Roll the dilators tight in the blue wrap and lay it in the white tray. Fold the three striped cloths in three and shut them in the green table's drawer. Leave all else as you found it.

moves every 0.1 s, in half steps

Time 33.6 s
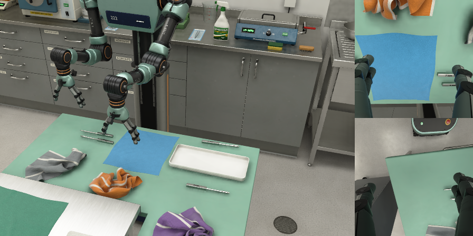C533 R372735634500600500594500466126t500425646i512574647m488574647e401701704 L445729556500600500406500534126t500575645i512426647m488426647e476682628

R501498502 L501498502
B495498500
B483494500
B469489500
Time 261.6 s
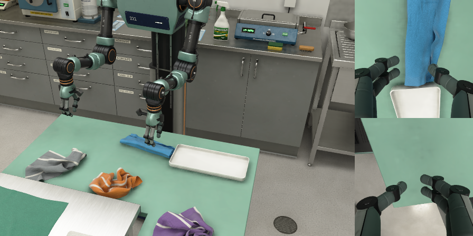C533 R378740619500600500461500408022t500479645i512519646m488519647e409699691 L479744572500600499543501590048t500533645i512468647m488468647e510698645

L501500502t500497500i500503500m500503500
L498502501t500495499i500504499m500504499
L498506501t500498500i500503500m500502500
L499510498t500494499i500505499m500505499
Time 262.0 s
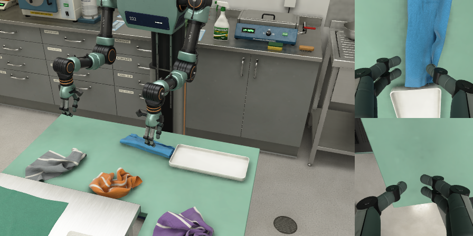C533 R378740619500600500461500408022t500479645i512519646m488519647e409699691 L479746572500600500543500590042t500530645i512471646m488471646e510698644

L499516498t500501500i500500501m500500501
L499518498500498500500
L500520500
L500520500t500501501m500499500
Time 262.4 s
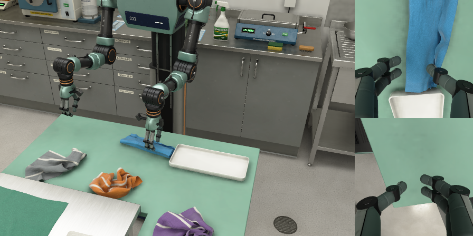C533 R378740619500600500461500408022t500479645i512519646m488519647e409699691 L478749571500600500543500590042t500530645i512471647m488471647e510697644

L501520502
L501520502i500500499
L501520502
L501520502
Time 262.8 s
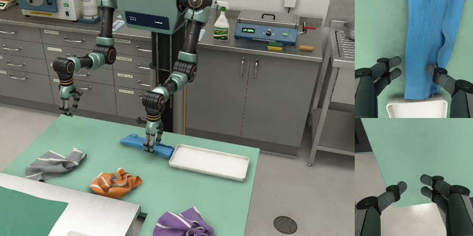C533 R378740619500600500461500408022t500479645i512519646m488519647e409699691 L478755571500600500543500590042t500530646i512471646m488471647e511697644

L501516502
L501514502
L501508502
L501504502
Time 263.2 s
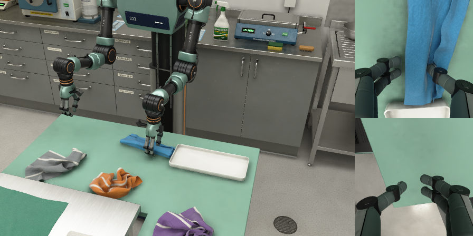C533 R378740619500600500461500408022t500479645i512519646m488519647e409699691 L478757571500600500543500590042t500530646i512471646m488471647e511697644

hold
hold
hold
L502498504t500495500i500504501m500505500
hold
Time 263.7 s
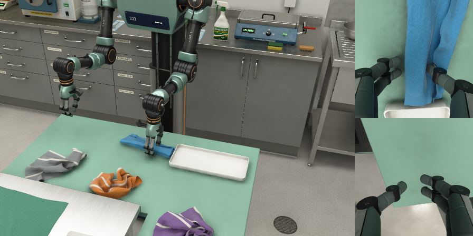C533 R378740619500600500461500408022t500479645i512519646m488519647e409699691 L478758571500600500543500590041t500529646i512471646m488471647e511698644

L503498505t500494500i500505500m500505500
Lt500494500i500506500m500506500
L502500504t500494500i500506500m500505500
Lt500494500i500506500m500506500
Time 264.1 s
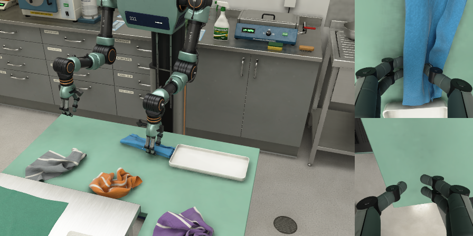C533 R378740619500600500461500408022t500479645i512519646m488519647e409699691 L478758572500600500543500590027t500522646i512478647m488478647e511698645

Lt500494500i500506500m500506500
Lt500498499i500507499
L501500502i500507499m500507499
Lt500498499i500508499m500508499
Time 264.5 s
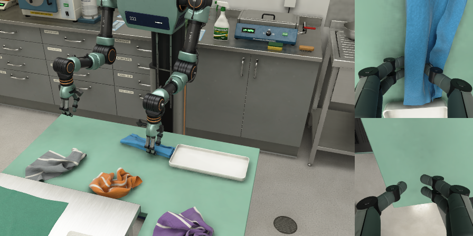C533 R378740619500600500461500408022t500479645i512519646m488519647e409698691 L478758571500600500543500590026t500524646i512480648m488481648e511698645

Li500508499m500508499
Lt500498499i500508499m500503499
Lt500488496i500509496m500509496
Lt500479492i500516493m500516493
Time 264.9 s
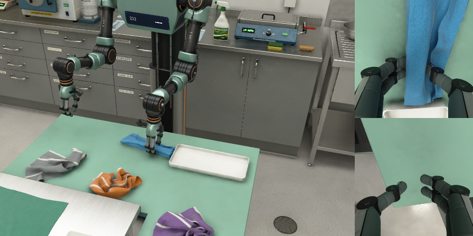C533 R378740619500600500461500408022t500479645i512519646m488519647e409699691 L478758572500600500543500590026t500525646i512482648m488482647e511698645

Lt500471488i500521491m500521491
hold
Lt500473489
L501498502
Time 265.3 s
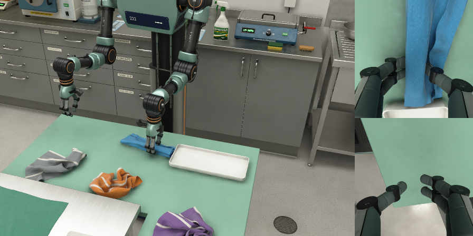C533 R378740619500600500461500408022t500479645i512519646m488519647e409699691 L478758572500600500543500590025t500524646i512482647m488482647e511698645

L501496502
L501494502
L500490500
L498486501
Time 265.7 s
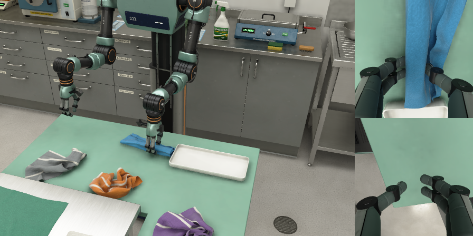C533 R378740619500600500461500408022t500479645i512519646m488519647e409699691 L479757572500600500543500590025t500524646i512482647m488482647e511698645

L498484501
L499484503
L499484503
L499486503
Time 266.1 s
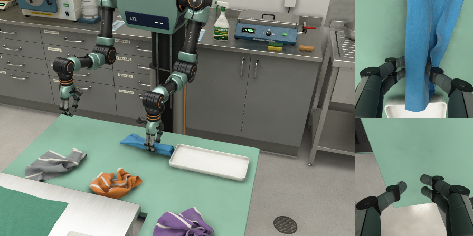C533 R378740619500600500461500408022t500479645i512519646m488519647e409699691 L478755572500600500543500590025t500524646i512482647m488482647e511698645

L501488502
L501490502
hold
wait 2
L501494502
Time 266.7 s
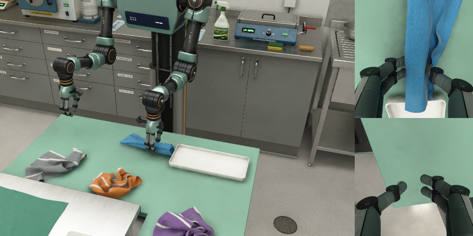C533 R378740619500600500461500408022t500479645i512519646m488519647e409699691 L478754572500600500543500590025t500524646i512482648m488482647e511698645

L501490502
L501486502
L501482502
L501478502
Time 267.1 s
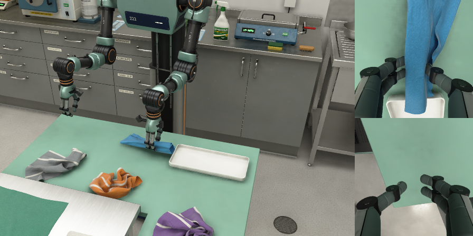C533 R378740619500600500461500408022t500479645i512519646m488519647e409699691 L478752572500600500543500590025t500524646i512482648m488482647e510698645

L501474502
L501472502
L501474502
L501474502
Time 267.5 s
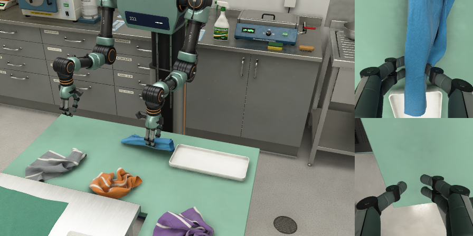C533 R378740619500600500461500408022t500479645i512519646m488519647e409699691 L478747572500600500543501590025t500524646i512482648m488482647e510698645

L501474502
L503476501
L503480501
L501484502
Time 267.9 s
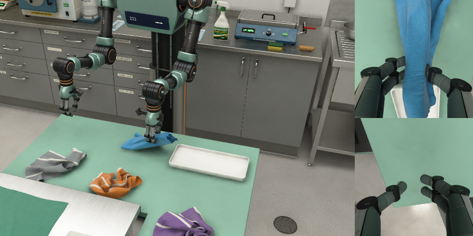C533 R378740619500600500461500408022t500479645i512519646m488519647e409699691 L479743572500600500543500590019t500521645i512483647m488487646e510697644

L501488502
hold
Li500521491m500510496
hold
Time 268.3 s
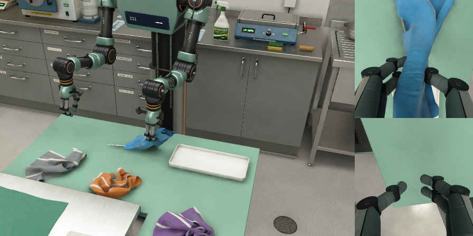C533 R378740619500600500461500408022t500479645i512519646m488519647e409699691 L479742571500600500543500590007t500512642i512484647m488494643e510697644

hold
Li500520492m500510496
hold
L500498504t500486494
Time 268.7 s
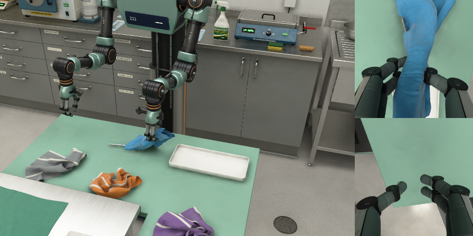C533 R378740619500600500461500408022t500479645i512519646m488519647e409699691 L479742571500600500543500590004t500511642i512485647m488494643e510697644

Lt500485494
hold
Lm500510496
Lt500485493i500521491
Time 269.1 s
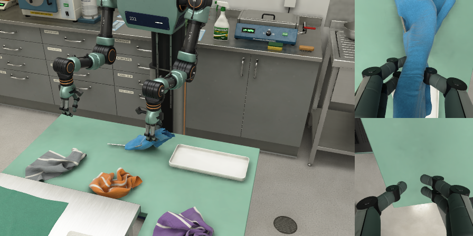C533 R378740619500600500461500408022t500479645i512519646m488519647e409699691 L478742572500600500543500590004t500511642i512485647m488494643e510697644

hold
Lm500511495
hold
Lt500485493
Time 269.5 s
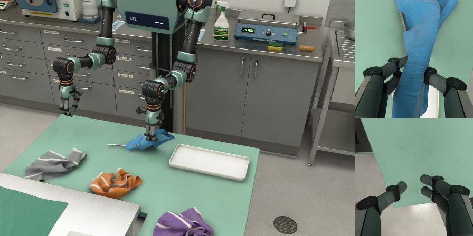C533 R378740619500600500461500408022t500479645i512519646m488519647e409699691 L478742572500600500543500590003t500510642i512487647m488494644e510697644

L501498502
L503502501
L503504501
L503506501
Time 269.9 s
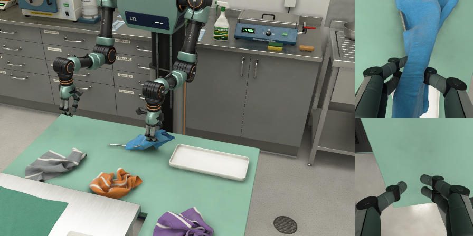C533 R378740619500600500461500408022t500479645i512519646m488519647e409699691 L479743572500600500543500590003t500510642i512487647m488494644e510697644

L503508501
L503508501
L504508503
L504510503
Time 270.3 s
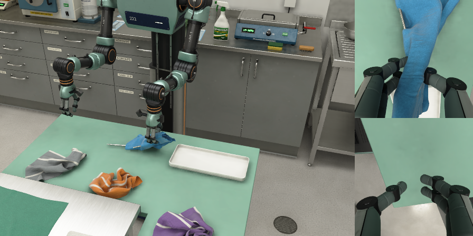C533 R378740619500600500461500408022t500479645i512519646m488519647e409699691 L479745571500600500543500590003t500510642i512487647m488494644e511698644

L504510500
L504508500t500485493m500512495
L503508501
L503510501
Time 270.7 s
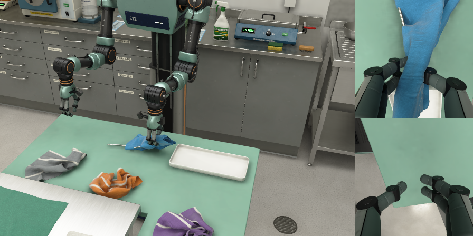C533 R378740619500600500461500408022t500479645i512519646m488519647e409699691 L480748571500600500543500590002t500510642i512488647m488493645e512698644

L503510501t500485493i500519492
L503508501
L501508502
L501510502
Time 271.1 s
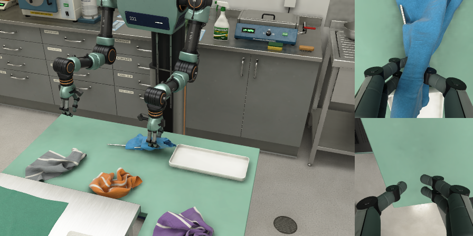C533 R378740619500600500461500408022t500479645i512519646m488519647e409699691 L480750571500600500543500590002t500510642i512488646m488493645e512698644

L501510502m500514493
L503510501499500498500
L501508502
L501496502500500500500
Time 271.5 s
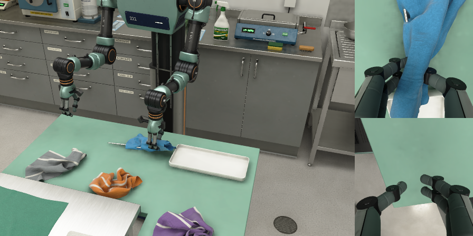C533 R378740619500600500461500408022t500479645i512519646m488519647e409699691 L480753571500600500543500590002t500510642i512489646m488493645e512698644

hold
hold
hold
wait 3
L501500502
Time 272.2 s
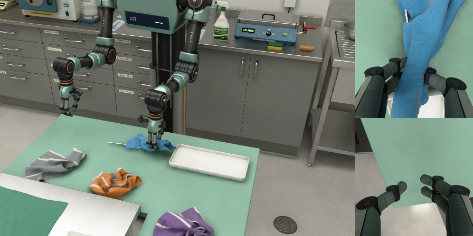C533 R378740619500600500461500408022t500479645i512519646m488519647e409699691 L480752571499600500543500590002t500510642i512489646m488493645e512698644

L501502502
L501502502499500498500
L501502502
L499504503
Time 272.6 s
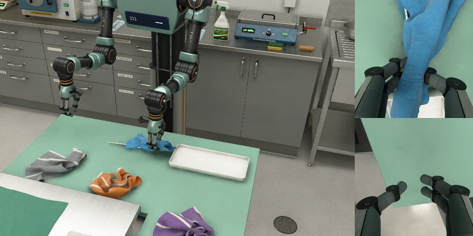C533 R378740619500600500461500408022t500479645i512519646m488519647e409699691 L480753571499600500543500590002t500510642i512489646m488493645e512698644

L501504502
L501504502
L501504502
L501504502
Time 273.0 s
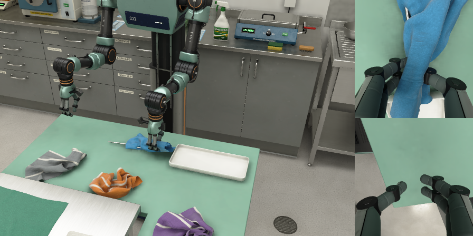C533 R378740619500600500461500408022t500479645i512519646m488519647e409699691 L480754571499600501543500590002t500510642i512489646m488493645e512698644

hold
L502504504
L501504502
L501502502t500485493
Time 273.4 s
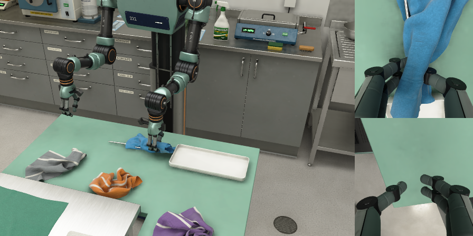C533 R378740619500600500461500408022t500479645i512519646m488519647e409699691 L480755571499600501543500590002t500509642i512489646m488492645e513698644

hold
hold
Lt500487494i500515493m500513494
Lt500499499i500503497m500500498
Lt500516503i500486501m500484501
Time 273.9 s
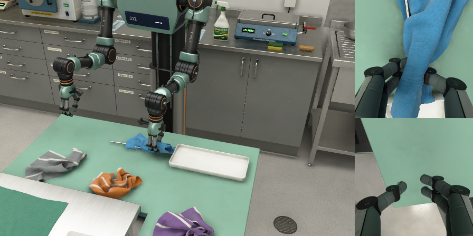C533 R378740619500600500461500408022t500479645i512519646m488519647e409699691 L480755571499600501543500590002t500510642i512489646m488492646e513698644

Lt500524504i500479501m500481501
Lt500525503i500478501m500479501
Lt500518501i500486500m500480499
Lt500507500i500494500m500490500
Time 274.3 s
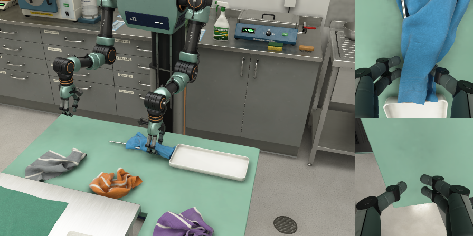C533 R378740619500600500461500408022t500479645i512519646m488519647e409699691 L480755571500600500543500590049t500535645i512468647m488470646e512698644

Lt500501500i500499500m500496500
Lt500497500
Lm500502500
Lt500496500
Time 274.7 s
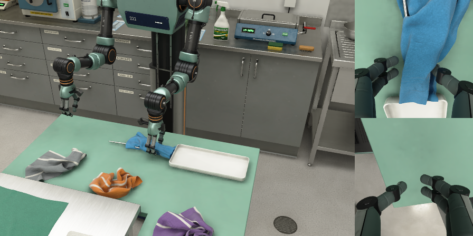C533 R378740619500600500461500408022t500479645i512519646m488519647e409699691 L480755571500600500543500590053t500536646i512467646m488466646e512698644

hold
hold
Lt500498500
hold
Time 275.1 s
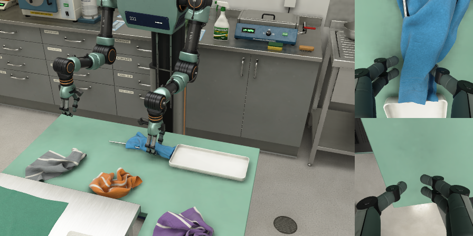C533 R378740619500600500461500408022t500479645i512519646m488519647e409699691 L480755571500600500543500590050t500534646i512467646m488467646e512698644

hold
hold
hold
hold
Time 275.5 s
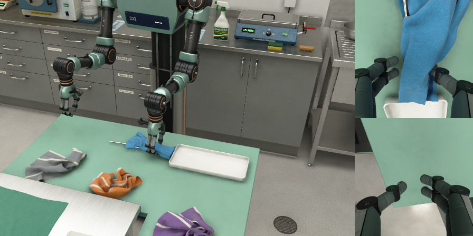C533 R378740619500600500461500408022t500479645i512519646m488519647e409699691 L480755571500600500543500590050t500533646i512467646m488467646e512698644

Lt500500499
hold
hold
hold
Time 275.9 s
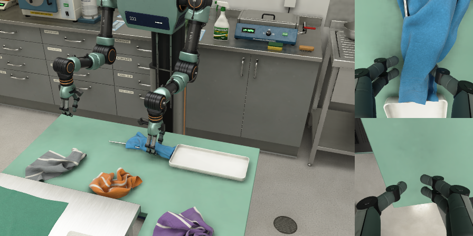C533 R378740619500600500461500408022t500479645i512519646m488519647e409699691 L480755571500600500543500590050t500533645i512467646m488467646e512698644

L501492502t500501500
L501484502t500501501
L501472502
L501462502
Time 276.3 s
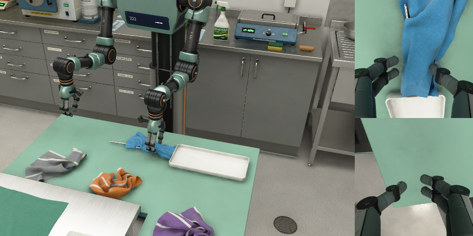C533 R378740619500600500461500408022t500479645i512519646m488519647e409699691 L480751571500600500543500590051t500535646i512467646m488467646e512698644

L503458501
L504458500
L514462498
L526468494
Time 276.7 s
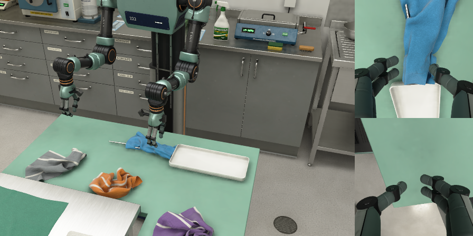C533 R378740619500600500461500408022t500479645i512519646m488519647e409699691 L482743570500600500543500590051t500535646i512467646m488467646e513698643

L540474490
L553476486
L565480483
L572484479
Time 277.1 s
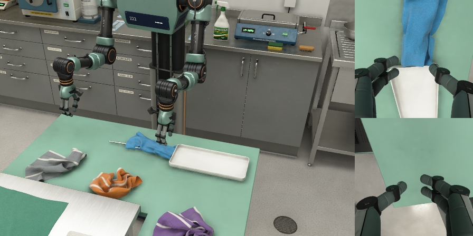C533 R378740619500600500461500408022t500479645i512519646m488519647e409699691 L492739567500600500543500590051t500535646i512467646m488467646e522697639

L568490481
L559492484
L541494489
L524496495
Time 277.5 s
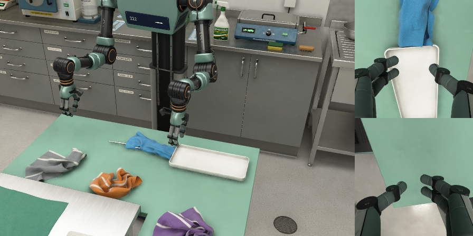C533 R378740619500600500461500408022t500479645i512519646m488519647e409699691 L505738563500600500543500590051t500535646i512467646m488467646e534695636

L511498499
hold
hold
hold
L495498504t500491500i500508500m500508500
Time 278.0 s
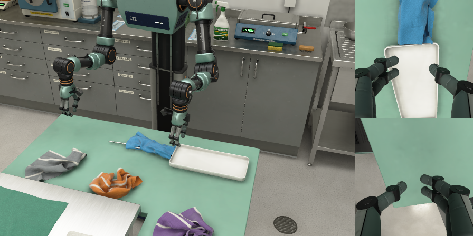C533 R378740619500600500461500408022t500479645i512519646m488519647e409699691 L505738563500600500543500590051t500534646i512467647m488467646e535695635

L489498505t500488500i500512500m500512500
L477500508t500487500i500512500m500512500
L465500510t500487500i500512500m500512500
L453502513t500497499i500505500m500505500
